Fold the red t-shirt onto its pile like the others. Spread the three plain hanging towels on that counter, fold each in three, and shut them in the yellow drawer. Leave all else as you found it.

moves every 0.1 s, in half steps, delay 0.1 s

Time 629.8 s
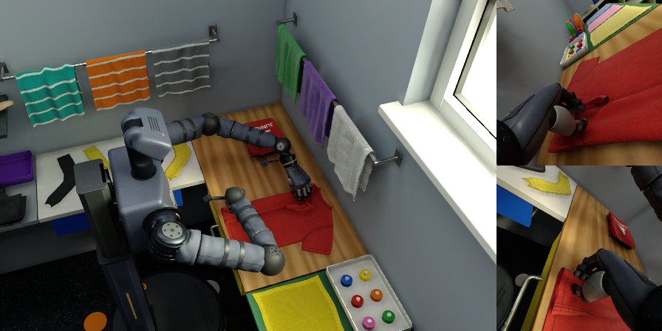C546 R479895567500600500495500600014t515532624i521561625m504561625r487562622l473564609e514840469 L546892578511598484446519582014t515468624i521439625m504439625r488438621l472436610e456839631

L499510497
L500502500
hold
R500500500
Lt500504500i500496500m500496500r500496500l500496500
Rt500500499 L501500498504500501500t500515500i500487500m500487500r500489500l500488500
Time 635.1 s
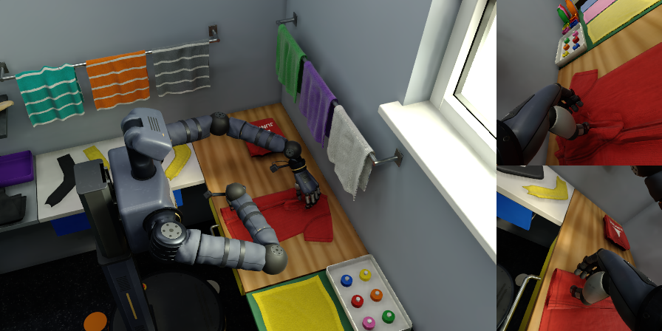C546 R480887565500600500494500600022t515528624i521565625m504565625r487566622l473568609e516835467 L551887569503600498445504583030t515475625i521429626m504432626r488433621l472428609e467830622

R517476480500510500500 L486478504502488501500t501492498i500505499m500505499r500506500l500507500
R523476474500510500500 L479476506502486501500t500498500i500503500m500501500r500501500l500502500
R532476466500510500500 L472474509500486500500t500492498i500504499m500502499r500499500l500499500
R539474460500512500500 L465476511499486502500t499502500i500499500m500499500
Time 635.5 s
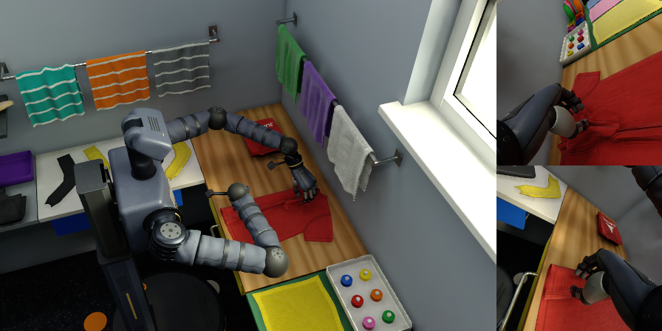C546 R484882560500600500501500600022t515528624i521565625m504565625r487566622l473568609e516832462 L548882570502600498438503578019t516470624i521435625m504435625r488437621l472435609e464826627

R545474454498512499500 L460474514499486502500i500499500
R551474449498510499500 L455474515501488503500t500504501
R554474444500510500500 L450472517502488501500
R558474439500510500500 L446474518500488500500e457472540
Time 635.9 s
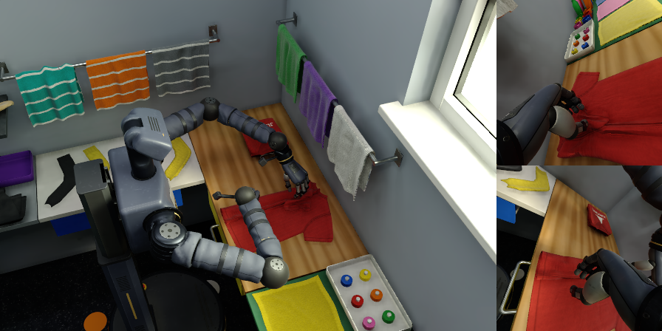C546 R494876550500600500510500599022t515528624i521565625m504565625r487566622l473568609e515827449 L540876573501600499430502571021t515471624i521435625m504435625r488435622l472433609e457821636

R561474436500510500500 L443474519499488502500e456472538
R565474437500510500500 L442476521501488503500
R565476437500510500500 L442476521501488503500
R560478440499508502500 L445478520499490502500
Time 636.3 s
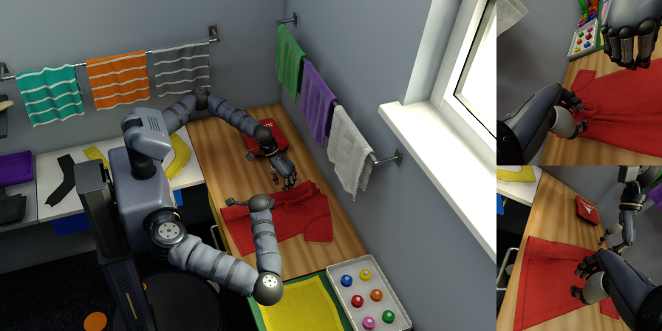C546 R508870536500600500518500598022t515528624i521565625m504565625r487566622l473568609e510821432 L527870577501600499423501564022t515472624i521435625m504434625r488435622l472433609e447816644

R542484457 L462484513499494502500
R524492479498502499500 L481492506499496502500
R516496489 L490496505
R514496490500502500500 L490496505502498501500
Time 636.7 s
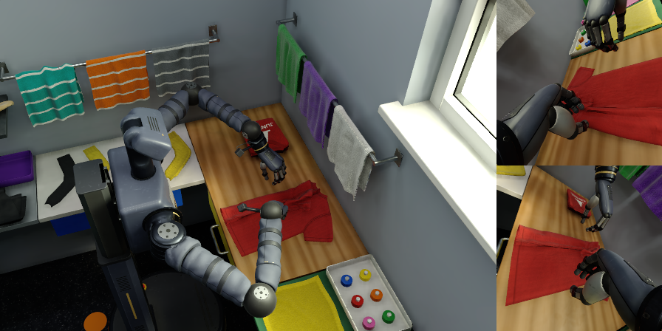C546 R517866527500600500522500598022t515528624i521565625m504565625r487566622l473568609e505819424 L518867580500600499420501559022t515472624i521435625m504434625r488435622l472433609e440814649

R511496487 L489494503
R511496487500502500500e495482490 L487494502500498500500
R512496489e497468491 L488494504e492496506
R509496492e498436499 L489496507500498500500e489492507
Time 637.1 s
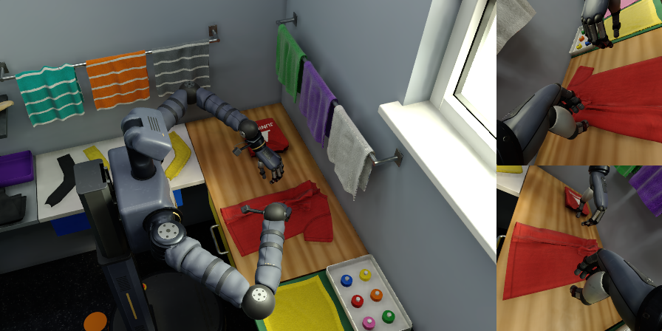C546 R520866524500600500523500597022t515528624i521565625m504565625r487566622l473568609e504817422 L516866581500600500419500558022t515472624i521435625m504434625r488435622l472433609e438813650

R513496487499502497500e495402503 L488496504500498500500
R513494485499506497500e492422499 L477492507500496500500
R505496491500504500500e494468498 L462486513500494500500
L467488510500496500500
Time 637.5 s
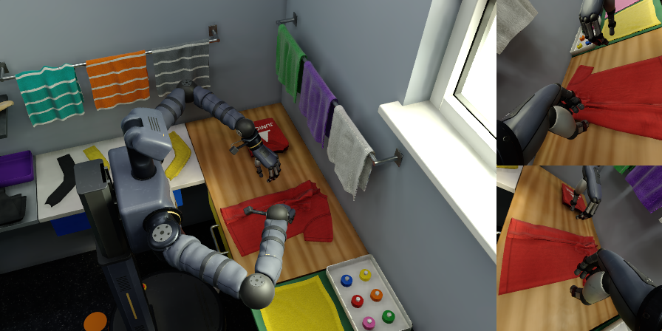C546 R523865522501600500525500597022t515528624i521565625m504565625r487566622l473568609e503801421 L512864583500600500417500556022t515472624i521435625m504434625r488435622l472433609e434812652

L486494504
hold
hold
R498500499509500499500
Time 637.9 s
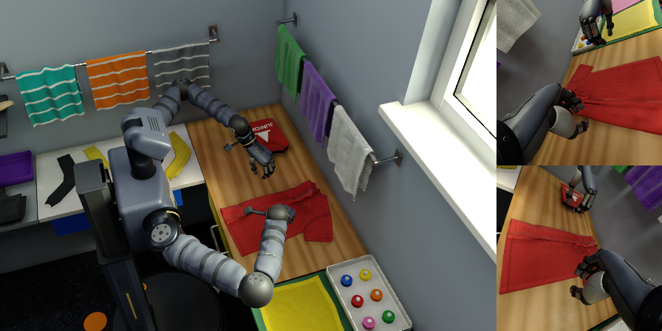C546 R523865521500600500526500597022t515528624i521565625m504565625r487566622l473568609e502801421 L508863584501600500416501555022t515472624i521435625m504434625r488435622l472433609e430811653

R494498500516502495500
R492500499523502493500
R494500500528502491500
R494500500531504489500
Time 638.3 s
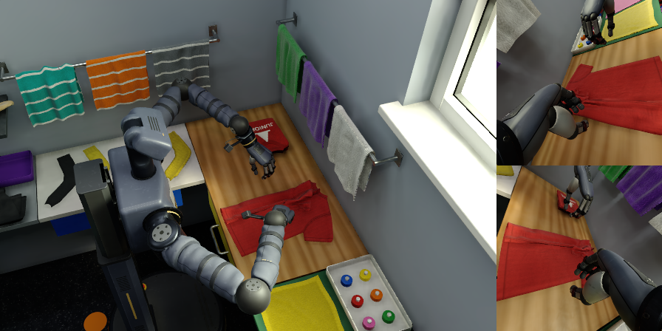C546 R522864522503599511526489596022t515528624i521565625m504565625r487566622l473568609e499804417 L508863584500600500416501555022t515472624i521435625m504434625r488435622l472433609e430811653

R490500499533504490500
R489500501535504491500
R489500501535504491500
R491500501532502492500
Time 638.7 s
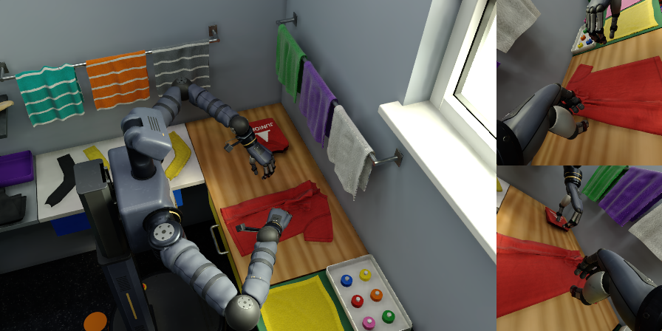C546 R521864523512593535527463589022t515528624i521565625m504565625r487566622l473568609e492811408 L508863584500600500416500555022t515472624i521435625m504434625r488435622l472433609e430811653

R491500501530502491500
R493502502526502492500
R494502500519502494500
R496502499509502497500
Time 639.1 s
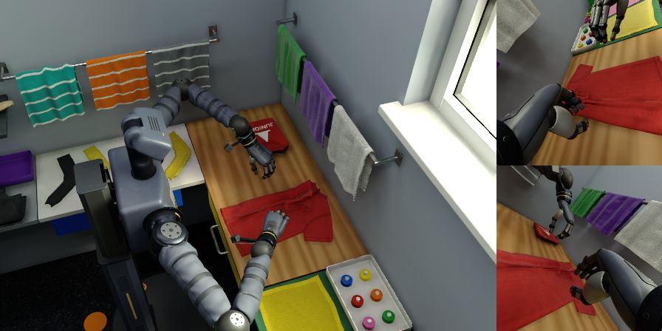C546 R519864524518582555525442578022t515528624i521565625m504565625r487566622l473568609e485822403 L508863584500600500416500555022t515472624i521435625m504434625r488435622l472433609e430811653

hold
hold
hold
hold
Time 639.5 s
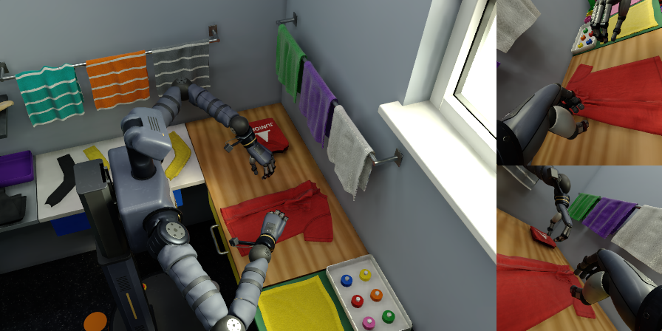C546 R519864524520579558525439575022t515528624i521565625m504565625r487566622l473568609e483826402 L508863584500600500416500555022t515472624i521435625m504434625r488435622l472433609e430811653

R500500500501500503500
R497498501503502509500
R494498504507502517500
R492496506509504522500
R492494506509506528500
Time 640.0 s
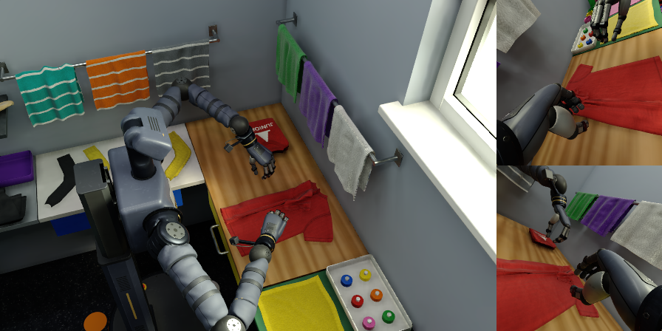C546 R518864525515579560530439573022t515528624i521565625m504565625r487566622l473568609e483826403 L508863584500600500416500555022t515472624i521435625m504434625r488435622l472433609e430811653

R489490507511506535500
R489488509515508543500
R488486511517510550500
R488484511518510554500
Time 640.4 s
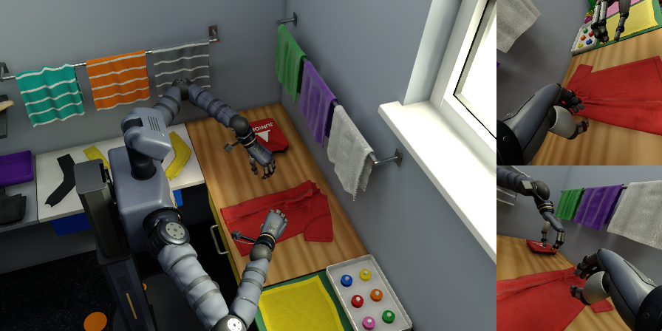C546 R515861526497574567550443565022t515528624i521565625m504565625r487566622l473568609e484826403 L508863584500600500416500555022t515472624i521435625m504434625r488435622l472433609e430811653

R490478511520510559500
R492474512522512566500
R494474513522514573500
R498470512525514578500
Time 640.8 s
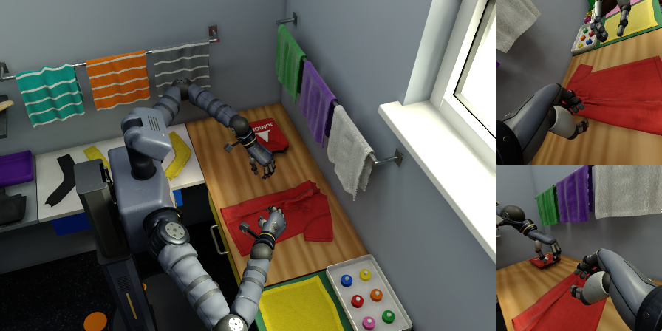C546 R512856529473556578577464552022t515528624i521565625m504565625r487566622l473568609e484826404 L508863584500600500416500555022t515472624i521435625m504434625r488435622l472433609e430811653

R503468509525514582500
R510466508527516585500
R515468507527516589500
R521470507528518594500
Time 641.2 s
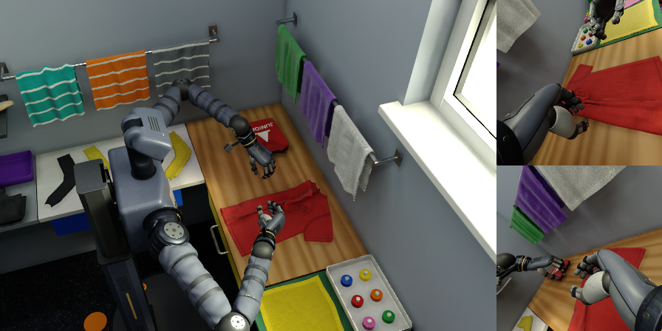C546 R512848532459516590591510540022t515528624i521565625m504565625r487566622l473568609e486825405 L508863584500600500416500555022t515472624i521435625m504434625r488435622l472433609e430811653

R526472504529518596500
R531476502530518599500
R536482499530520601500
R539490496531520603500
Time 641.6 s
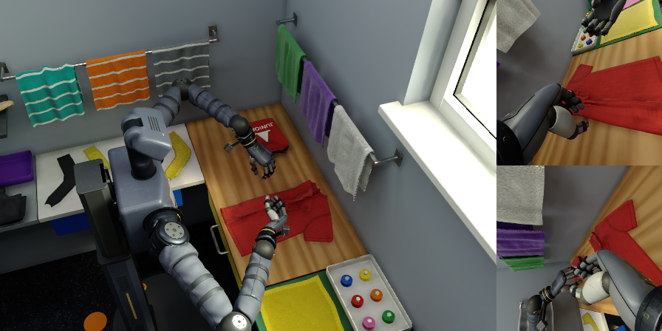C546 R518840533478470593568563537022t515528624i521565625m504565625r487566622l473568609e487826406 L508863584500600500416500555022t515472624i521435625m504434625r488435622l472433609e430811653

R539496496531520603500
R538504494530520605500
R536512493530520605500
R534520494530520605500
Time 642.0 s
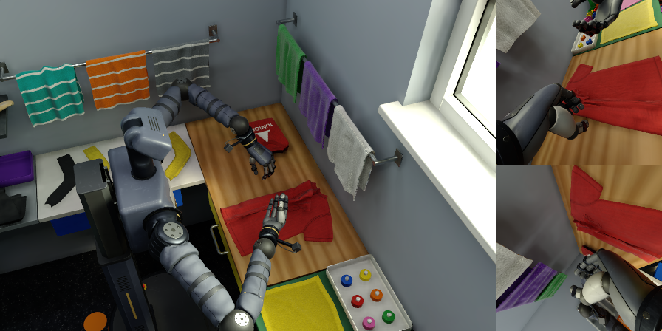C546 R529838532527450582511586549022t515528624i521565625m504565625r487566622l473568609e489825407 L508863584500600500416500555022t515472624i521435625m504434625r488435622l472433609e430811653

R527526494531520603500
R521530494530522601500
R515534494528522600500
R508534496528522598500
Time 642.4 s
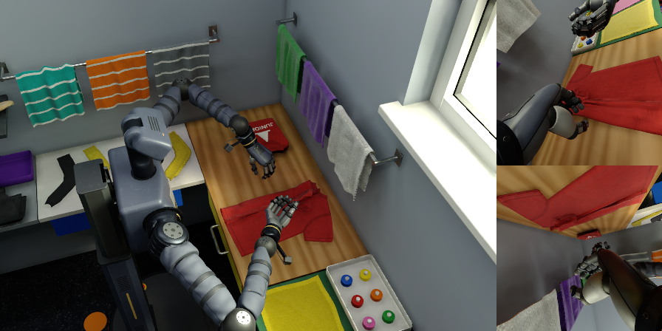C546 R537844530572473564460559570022t515528624i521565625m504565625r487566622l473568609e490825408 L508863584500600500416500555022t515472624i521435625m504434625r488435622l472433609e430811653

R503536497527522596500
R496534499527522591500
R491532501524522586500
R487530502521520583500
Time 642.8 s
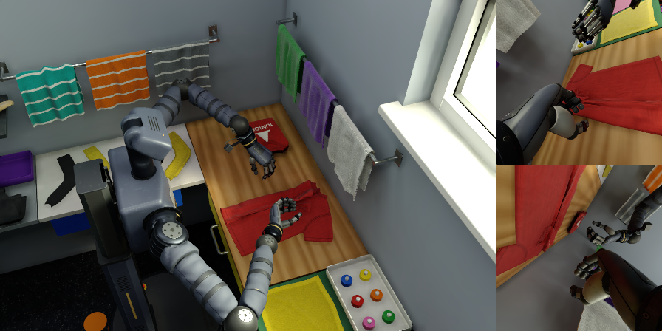C546 R538854529584521549448506586022t515528624i521565625m504565625r487566622l473568609e491825409 L508863584500600500416500555022t515472624i521435625m504434625r488435622l472433609e430811653

R482526503520520578500
R480522504520520574500
R480518504517520569500
R480514504515518564500
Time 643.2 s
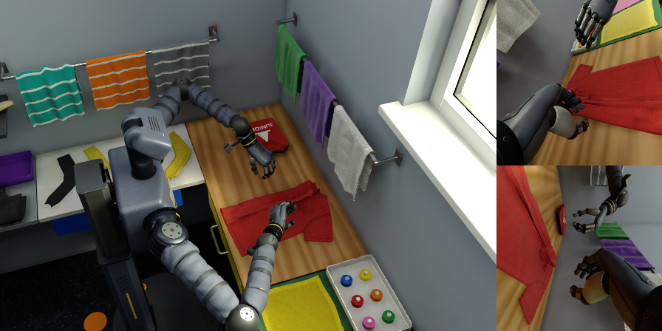C546 R534862529566561544472466590022t515528624i521565625m504565625r487566622l473568609e493825410 L508863584500600500416500555022t515472624i521435625m504434625r488435622l472433609e430811653

R480512504514516559500
R482508504512516553500
R484506505510514546500
R484504505508510539500e506492506
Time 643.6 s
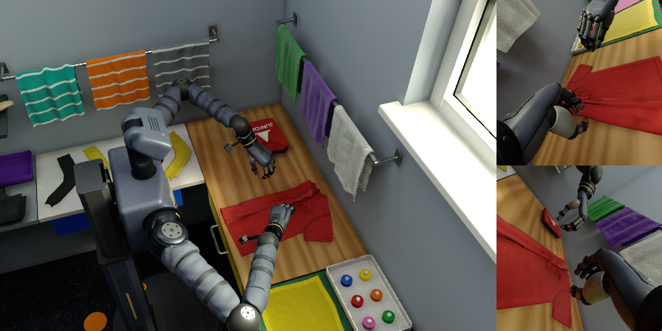C546 R529865530538581544504450587022t515528624i521565625m504565625r487566622l473568609e493824411 L508863584500600500416500555022t515472624i521435625m504434625r488435622l472433609e430811653

R488504504506510532500
R491502503504508525500
R491500501504506520500
R496500501503504511500
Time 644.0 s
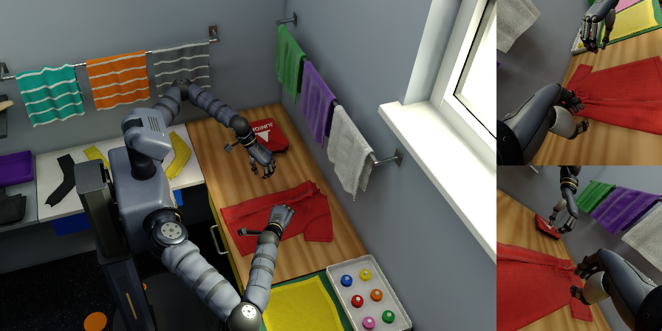C546 R525866531520586547523449583022t515528624i521565625m504565625r487566622l473568609e494824411 L508863584500600500416500555022t515472624i521435625m504434625r488435622l472433609e430811653

R498500499501502504500
hold
hold
R511508518496496501500 L518510508500502500500
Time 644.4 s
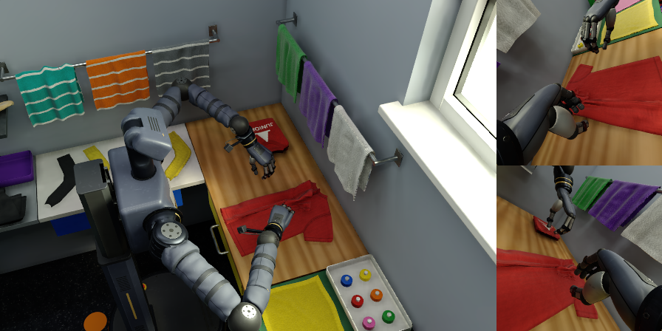C546 R524866531516587547528450582022t515528624i521565625m504565625r487566622l473568609e494824411 L508863584500600500416500555022t515472624i521435625m504434625r488435622l472433609e430811653

R524514535491494501500 L539518517500504500500
R533520545489494503500 L552524522499506502500
R536522550487494502500 L558528523500508500500
R537522553485492501500 L559530524500510500500
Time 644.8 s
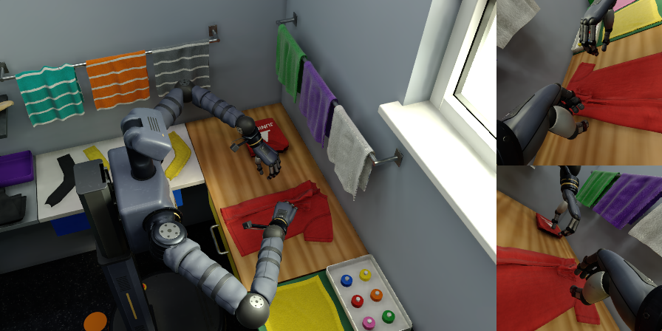C546 R529869537514589543525455586022t515528624i521565625m504565625r487566622l473568609e501822419 L515866587500600500418500557022t515472624i521435625m504434625r488435622l472433609e434813652

R537524554484490503500e552450583 L561528525500510500500
R539526555484490505500e547444594 L563532527501510498500e539518477
R543526554482492503500e538468589 L563534527501510498500e540514475
R539526553480490502500 L559534524501512498500e541524472
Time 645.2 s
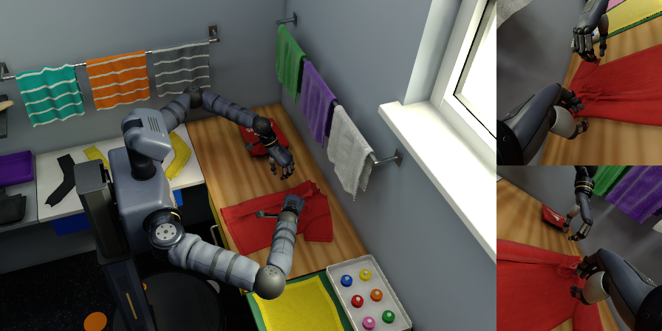C546 R537875549508594532520467592022t515528624i521565625m504565625r487566622l473568609e513812437 L529873592499600500423500564022t515472624i521435625m504434625r488435622l472433609e443818647

R536528550480488504500 L554534520501512498500e542528470
R532528544480488504500 L549534518500512500500
R527528539480488504500 L542532518502512501500
R522526535480490502500 L535532516503512499500
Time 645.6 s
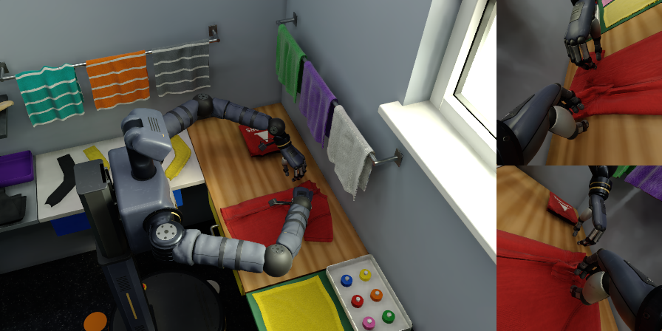C546 R545882560504598518513482598022t515528624i521565625m504565625r487566622l473568609e518816455 L541881597499600499429500570022t515472624i521435625m504434625r488435622l472433609e452823640

R516528527480490502500 L528530511501512498500
R513526519482490503500 L518528508500512500500
R509524511487492502500 L511526504500510500500
R506522506 L508524503
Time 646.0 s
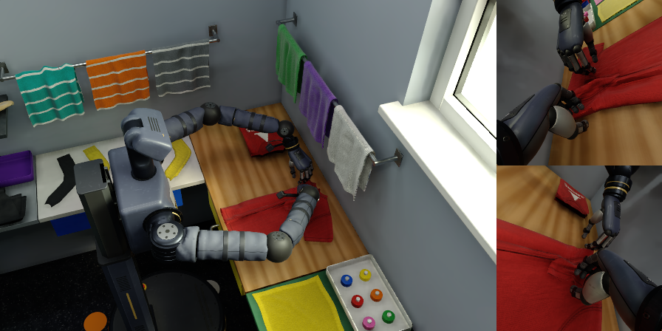C546 R549888565500600503505497600022t515528624i521565625m504565625r487566622l473568609e519820470 L548888600499600500436500577022t515472624i521435625m504434625r488435622l472433609e458828633

R503518503498500499500 L504520501
R501516503 L504516501
R501516503500500500500 L502516501
R502514501 L500514500
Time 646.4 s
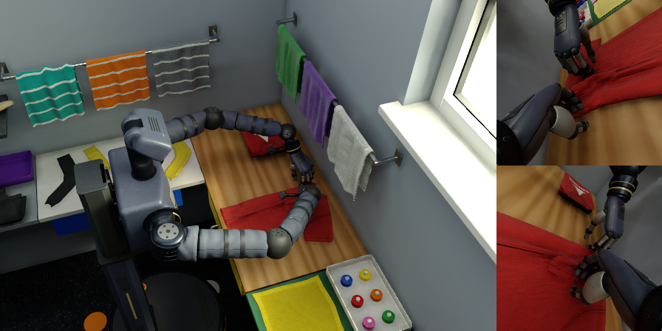C546 R550892566500600500503500600022t515528624i521565625m504565625r487566622l473568609e518823474 L549892601499600500438500578022t515472624i521435625m504434625r488435622l472433609e460831631

R502510501e499500504 L501512498
R500506500
L500502500
hold
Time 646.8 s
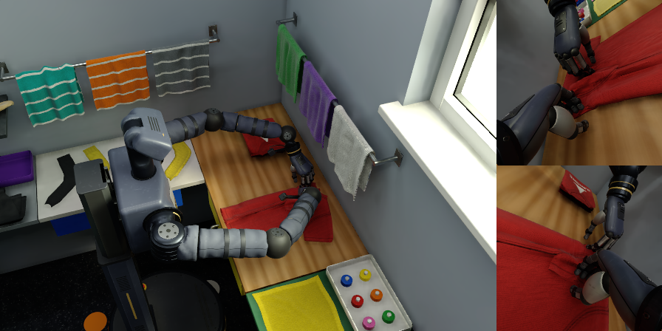C546 R550894567500600500503500600022t515528624i521565625m504565625r487566622l473568609e518823475 L549895600500600500438500578022t515472624i521436625m504434625r488435622l472433609e460832630

Li501499501
hold
R501500496 Li501498501m500500501
R501500492
R502500488 Li500498500
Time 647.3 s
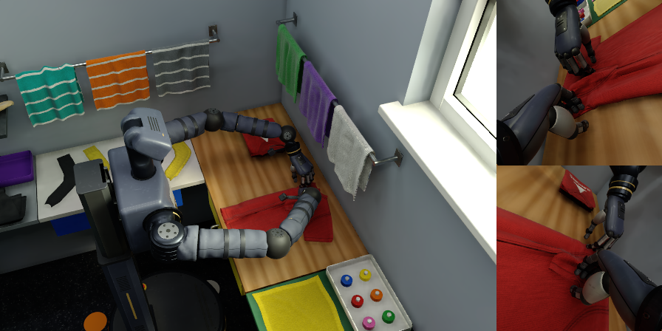C546 R550895566500600500503500600022t515528624i521565625m504565625r487566622l473568609e518824474 L549895601500600500438500578022t515472624i521436626m504434625r488435622l472433609e460832630

R503500484
R502500482
R502500482 Li500498501
R502500482
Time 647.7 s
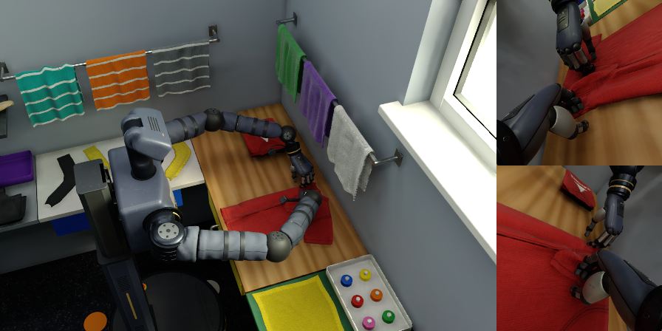C546 R551894563500600500503500600022t515528624i521565625m504565625r487566622l473568609e518823471 L549895601500600500438500578022t515472624i521435625m504435626r488435622l472433609e460832630

R502502482 Li500498501
R503502484 Li500497500m500500499
R503500484
R503500486
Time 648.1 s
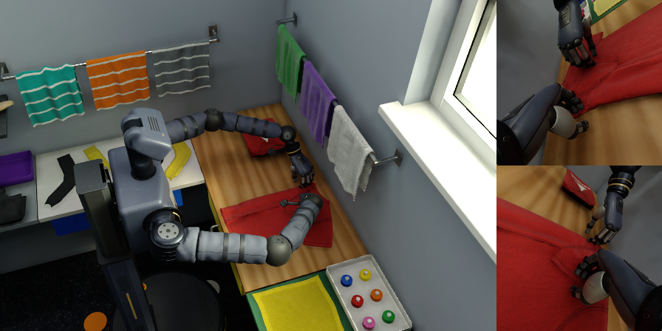C546 R551895559500600500503500600022t515528624i521565625m504565625r487566622l473568609e518824468 L549895601500600500438500578022t515472624i521435625m504435625r488435622l472433609e460832630

R501500490
R500500494
hold
hold
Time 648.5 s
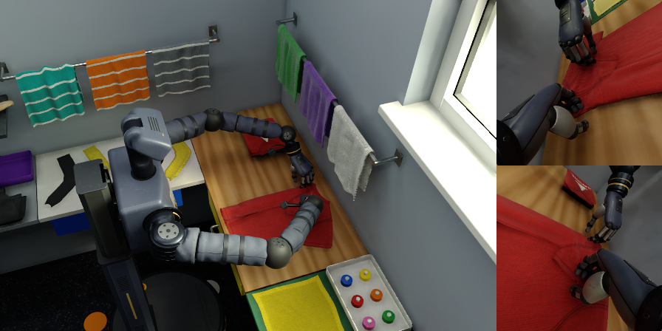C546 R551894557500600500503500600022t515528624i521566625m504566625r487566622l473568609e518824466 L549895601500600500438500578023t515472624i521434625m504435625r488435622l472433609e460832630

Lm499500501
L500500500
R500496500i500499500 L500494500i500498501
R500490500 L500488500
R501486498 L500484500m501500500
R500484500 L498480499i500501500
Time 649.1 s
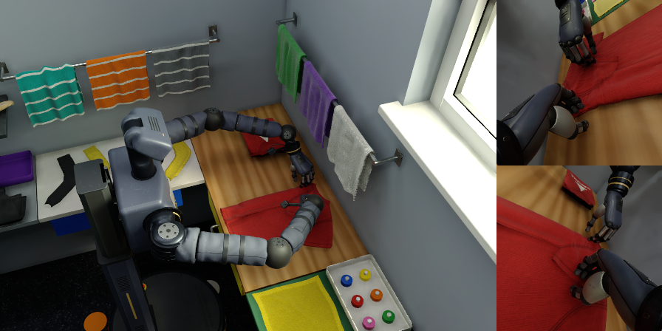C546 R551893557499600500503500600022t515528624i521565625m504566625r487566622l473568609e518823465 L549893601499600500438500578024t515472624i521432626m503434626r488435622l472433609e460832630

R500482500 L496478499i500502499
R500482500e503484503 L496480499
R500484500 L496482499
R500486500 L493484496
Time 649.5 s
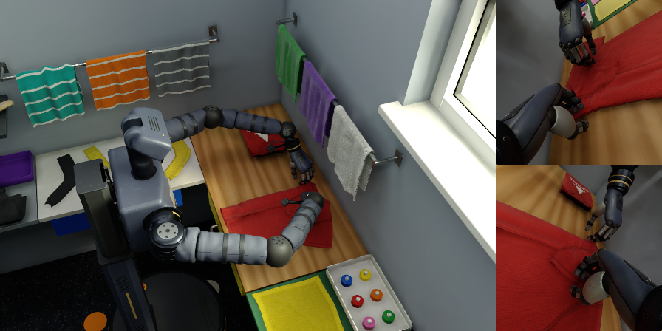C546 R552889557500600500503500600022t515528624i521565625m504566625r487566622l473568609e519820465 L549889600500600500438500578023t515472624i521434625m504434626r488435622l472433609e459830632

R501488498 L487484489500502500500
R503488499 L481484481500504500500
R503492497500498500500 L472484472500504500500
R504498493500496500500 L462484462e479482525
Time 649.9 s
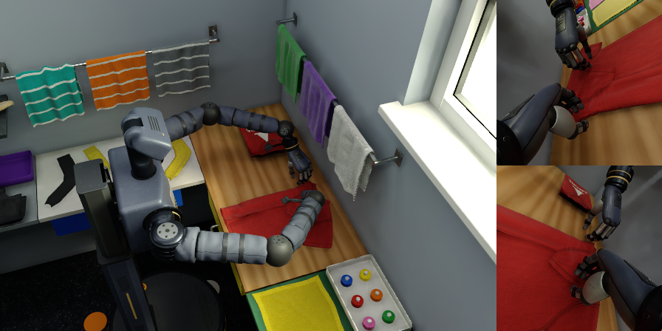C546 R552887557500600500503500600022t515528624i521565625m504566625r487566622l473568609e519819464 L545885597500600500439500579023t515472624i521434625m504434626r488435622l472433609e457828634

R509500486500496500500 L453484451500504500500
R514500477500496500500 L446484442500504500500
R519500468500494500500 L439486435500504500500
R523500461500494500500 L437486430
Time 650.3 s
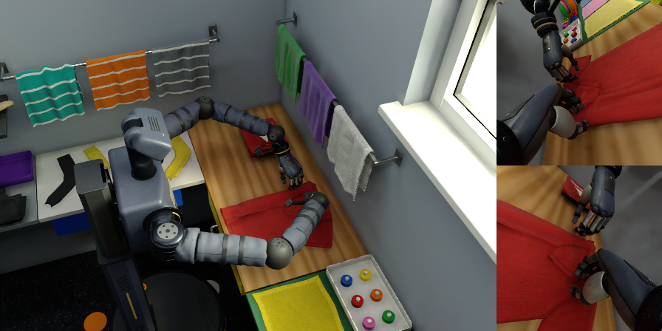C546 R554887553500600500499500600022t515528624i521565625m504566625r487566622l473568609e518820463 L534882586500600501441499581023t515472624i521434625m504434626r488435622l472433609e452824640

R527500456500494500500 L436488426500504500500e491484509
R530502453500494500500 L437490424e496482505
R533500452500494500500 L439492425500504500500e502484501
R532502449500494500500 L444496428499504502500e508488496
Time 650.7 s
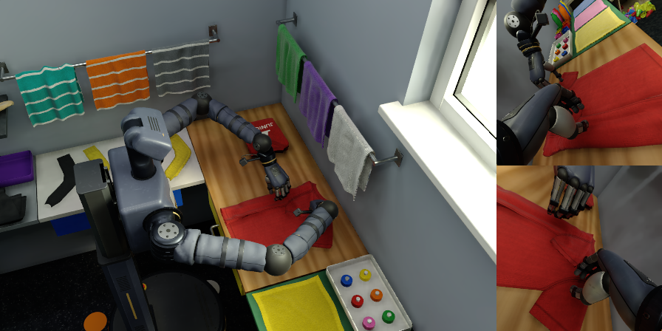C546 R561887543500600500494500600022t515528624i521565625m504566625r487566622l473568609e518822459 L520879569501600501443500582023t515472624i521434625m504434626r488435622l472433609e449821642

R531502451500496500500 L451498433497506501500
R530500455498496499500 L458500437500506500500
R528500461498494499500e500500500 L461504441500506500500
R524502466500494500500e498498499 L463506441500508500500
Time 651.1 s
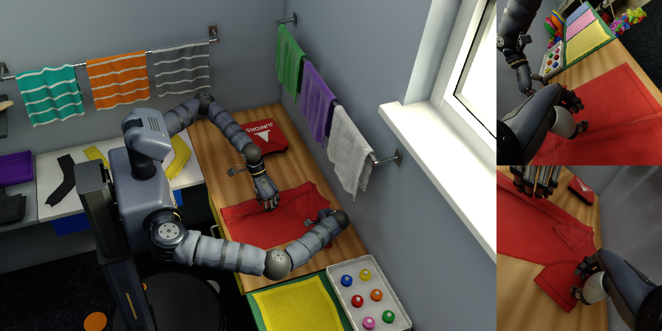C546 R568887532500600500490500600022t515528624i521565625m504566625r487566622l473568609e517824456 L510879555501600501447499584023t515472624i521434625m504434626r488435622l472433609e452820640

R518502472500494500500 L467510442499508502500
R513500479500494500500 L469512441499508502500
R508502488 L471514442500506500500
R506502496 L472514444500506500500
